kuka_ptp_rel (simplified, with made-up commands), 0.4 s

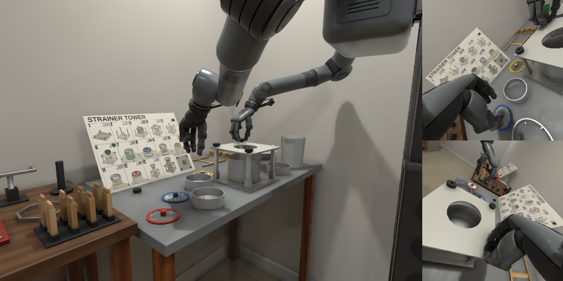R joints 24 55 -51 104 68 -43 -23, 504 -157 159, -2 -1 -100, 45 89 -1, 21, tips 18 28 123, 25 66 124, 6 66 125, -13 42 57. L joints 8 59 -50 117 16 -45 46, 470 197 166, -1 2 -100, -94 35 2, 38, tips 17 -19 124, 26 -74 124, 6 -74 124, -13 -40 66. Torso joints 855. Base. Camera -35 775 312, 60 -79 -15, -80 -61 0

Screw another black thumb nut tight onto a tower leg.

R: PTP_REL {A1 -0.41, A2 0.12, A3 0.25, A4 0.67, A5 -0.97, A6 0.21, A7 1.89}
R: GRIP(6.2)
R: SET_thumb({thumb_x 0.1, thumb_y 2.0, thumb_z -0.1})
R: SET_index({index_x 0.0, index_y -1.0, index_z 0.0})
R: SET_middle({middle_x 0.0, middle_y -1.1, middle_z 0.0})
L: PTP_REL {A1 -0.14, A2 0.06, A3 0.05, A4 0.17, A5 -0.16, A6 -0.03, A7 0.08}
